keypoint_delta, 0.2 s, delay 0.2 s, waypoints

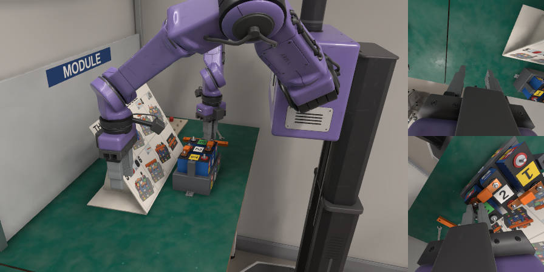R 35 499 1025, -1 100 0, -76 -1 -65, 13. L -177 422 640, 0 100 0, 18 0 98, 46. Base. Camera 1435, 1 44 90, 100 -3 0

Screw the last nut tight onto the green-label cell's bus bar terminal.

R505500500505500480499500520 L500501500500500500499500500 B500500501
